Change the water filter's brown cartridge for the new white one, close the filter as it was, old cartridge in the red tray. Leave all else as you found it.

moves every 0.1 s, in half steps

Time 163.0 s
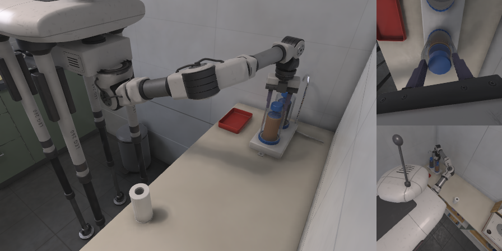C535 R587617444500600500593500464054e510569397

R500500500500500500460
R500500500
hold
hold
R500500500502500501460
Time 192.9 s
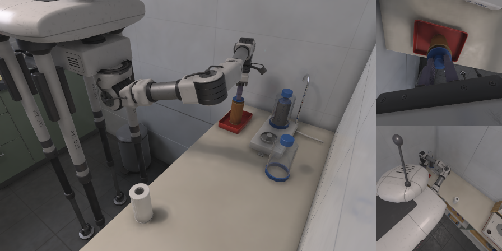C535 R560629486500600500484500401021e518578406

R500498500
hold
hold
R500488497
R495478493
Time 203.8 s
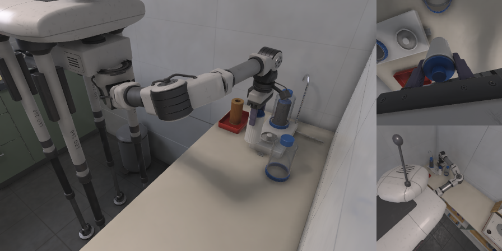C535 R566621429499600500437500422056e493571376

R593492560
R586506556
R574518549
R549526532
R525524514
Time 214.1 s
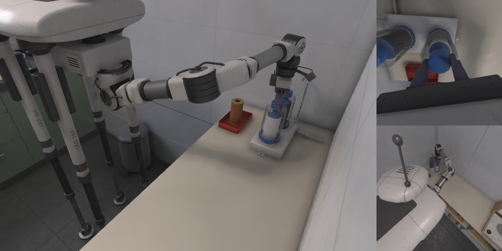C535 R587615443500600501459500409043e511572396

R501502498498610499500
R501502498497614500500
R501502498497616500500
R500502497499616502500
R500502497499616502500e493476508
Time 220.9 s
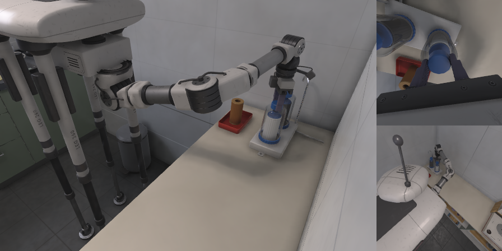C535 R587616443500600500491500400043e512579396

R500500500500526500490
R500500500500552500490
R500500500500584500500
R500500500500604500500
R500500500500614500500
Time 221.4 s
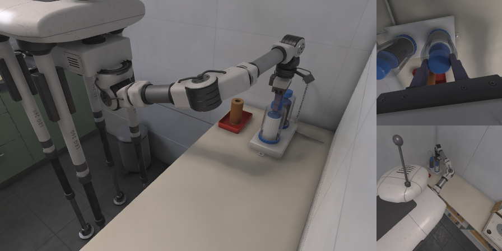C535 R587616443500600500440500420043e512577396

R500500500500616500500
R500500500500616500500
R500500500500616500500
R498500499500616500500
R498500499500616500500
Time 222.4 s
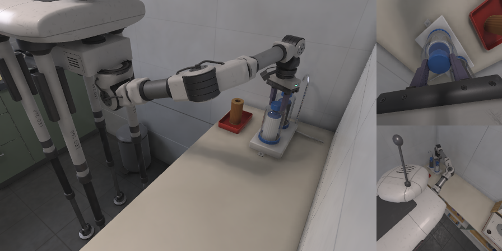C535 R587616443500600500460500592043e510570397

R498502499500616500500
R498502499500616500500
R498502499500616500500
R498502499500616500500e498498499
R498502499500616500500
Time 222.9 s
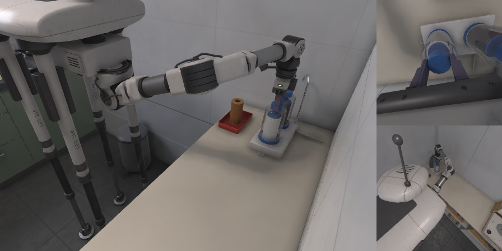C535 R587617443500600500559500581043e509566398

R498502499500616500500e497496500
R497502500500616500500e501504498
R497502500500614500500e503508497
R498502499500612500500
R498502499500596500500
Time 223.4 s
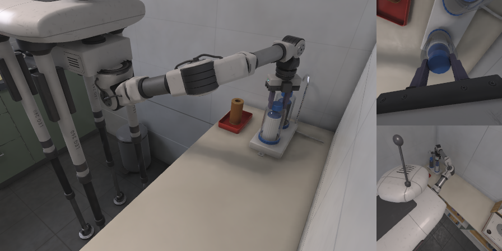C535 R587617443500600500600500501043e509566397

R498502499500574500500
R498502499500542500500
hold
hold
hold
R500502500500498500510
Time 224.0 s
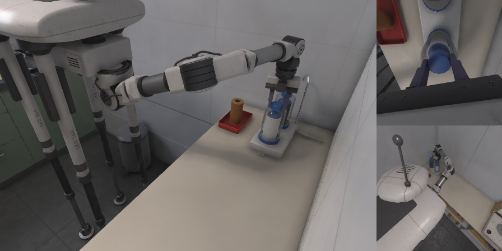C535 R587617443500600500590500457043e508564398

hold
hold
R500500500
R500500500500482500500
R500498500500448500500
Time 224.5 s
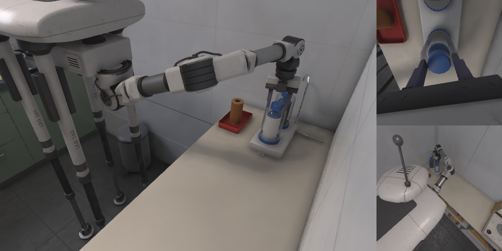C535 R587617443500600500592500461053e508565398

R500500500500416500500
R500500500500396500500
R500500500500386500500
R500500500500384500500
R500500500500384500500
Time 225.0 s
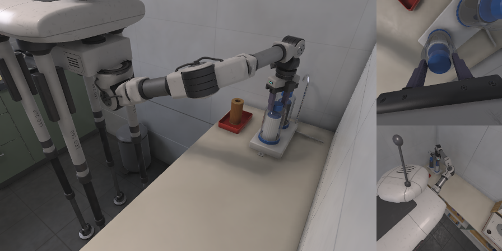C535 R587617443500600500587500549053e510569397

R500500500500384500500
R500500500500384500500
R499500502500384500500
R500500503500384500500
R502500501500384500500
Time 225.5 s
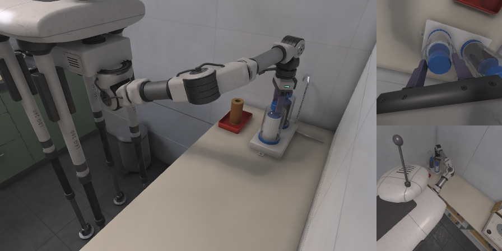C535 R587617443500600500502500600053e511573396

R500500500500386500500
R500500500501386498500
R500500500500390500500
R500500500500400500500
R500500500500428500500
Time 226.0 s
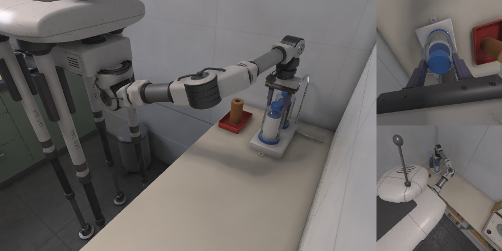C535 R587617443500600500417500556053e512576396

R500500500500464500500
R500500500
hold
R500500500500500500460
R500500500500500500460
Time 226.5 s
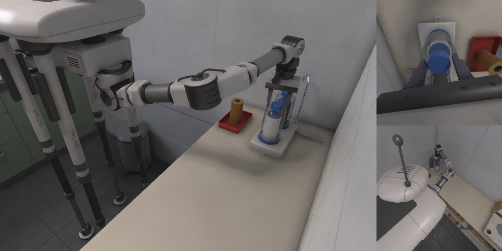C535 R587617443500600500409500542053e512576396

R500500500500500500460
R500500500500502500460
R500500500502500501490
R500500500502500501490
R500500500500514500490
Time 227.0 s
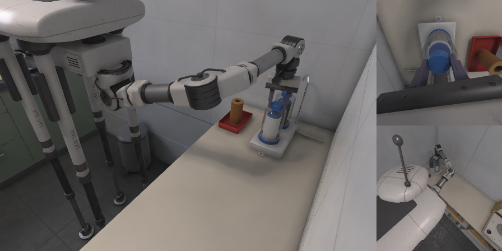C535 R587617443500600500409500542043e512576396

R500500500502536501500
R500500500502566501500
R500500500500592500500
R500502500500608500500
R500502500500614500500
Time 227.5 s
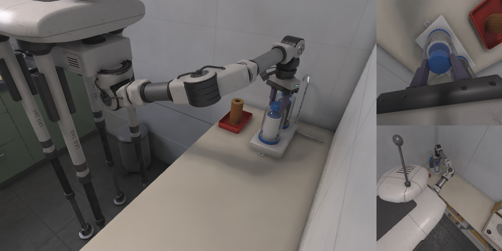C535 R587617443500600500462500592043e511574396

R500502500500616500500
R500502500500616500500
R498502499500616500500
R498502499500616500500
R498502499500606500500
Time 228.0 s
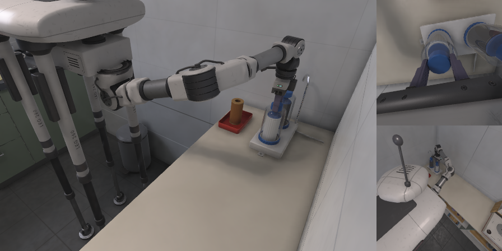C535 R587617443500600500560500580043e510570396

R498502499500588500500
R500502500500564500500e498498499
R498502499500544500500
R498502499500532500500
R498502499500530500500
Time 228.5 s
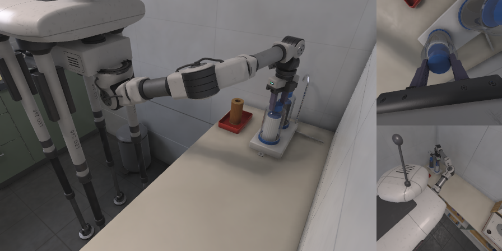C535 R587617443500600500588500547043e510569397

R498500499500526500500
R498500499500518500500
R498500499500514500500
R500500500500500500500
hold
hold
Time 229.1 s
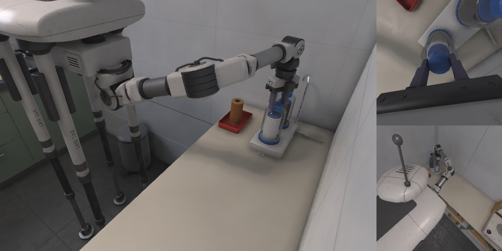C535 R587617443500600500593500538043e510568397

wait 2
R498500499500496500514
R500498500
R500488500
R498474499500498500533
R497450500
R492432501
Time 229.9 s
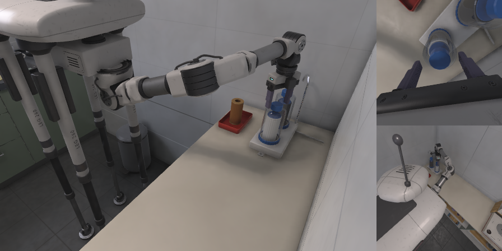C535 R587614443500600500592500539078e509566398

R466426500
R438430499
R416442499e454472455
R408452499e455490448
R411462499
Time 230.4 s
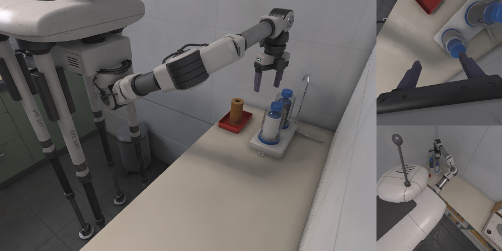C535 R570595443501600500592499539080e500558390

R419468499
R441476501
R462484501
hold
hold
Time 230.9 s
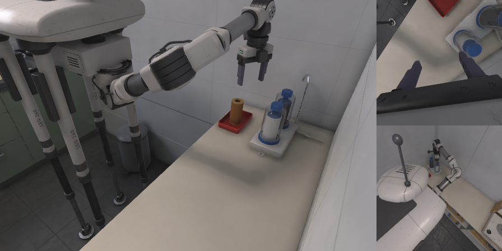C535 R557590442501600500592499539080e492555384

hold
hold
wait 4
R498500499
hold
hold
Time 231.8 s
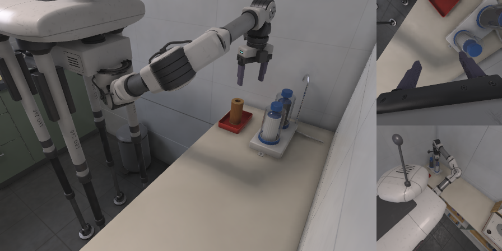C535 R557590442500600500592500539080e492555384

hold
hold
hold
hold
hold
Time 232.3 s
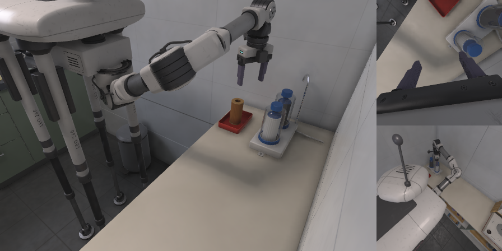C535 R557590442500600500592500539080e492555384

done
